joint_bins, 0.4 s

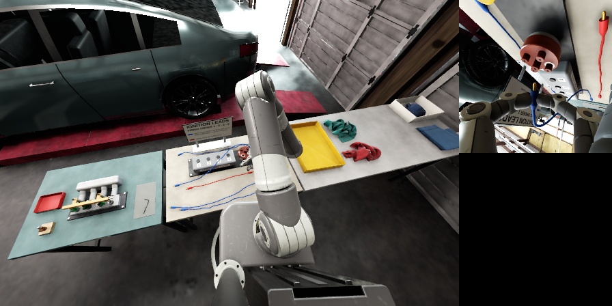R joints -15 58 -42 127 80 97 57, 543 11 895, 45 62 -64, -89 36 -27, 5, tips 0 -18 157, 30 126 156, 0 11 160, -30 124 157. Torso joints 830. Base. Camera 9 155 1685, 54 -2 -84, -3 -100 0

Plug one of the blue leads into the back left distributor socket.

165 153 170 92 106 180 134 0 128 128 128 128 128 128 128 128 128 128 128 128 129 128 128 128
